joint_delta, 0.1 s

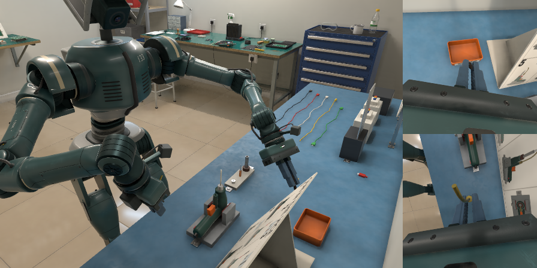R joints 64 43 -50 87 -89 97 -59, 508 -204 992, -5 41 -91, 99 13 1, 11. L joints 70 41 -79 87 -133 51 42, 653 187 931, 69 -16 -71, -23 -97 -1, 7. Torso joints 404. Base. Camera 954 -526 1477, -61 64 -47, 73 69 0

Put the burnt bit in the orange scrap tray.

R500500500500500500500489 L488452496392515445453493
